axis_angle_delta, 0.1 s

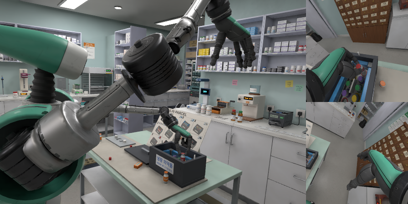R 568 -135 556, 0 0 -100, 100 0 0, 96, tips 15 -12 123, 21 106 124, 4 106 125, -13 107 122, -28 104 102. L 600 150 142, -16 -30 -94, -80 59 -5, 5, tips 15 -33 124, 16 -61 125, 7 -45 63, -10 -42 56, -22 -42 51. Base. Camera 96 -665 523, 38 91 -15, 93 -38 4

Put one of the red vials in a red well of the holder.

right position: 0.0 0.0 0.0
left position: 0.1 0.1 -1.9; rotation: -0.62 0.74 -0.26 2.0; gripper: 0.0; thumb: 0.0 -1.2 -0.3; index: 0.2 1.0 -0.3; middle: 0.0 0.0 0.0; ring: 0.0 0.1 0.1; little: 0.1 0.0 0.0
base: 0.0 0.0 0.0
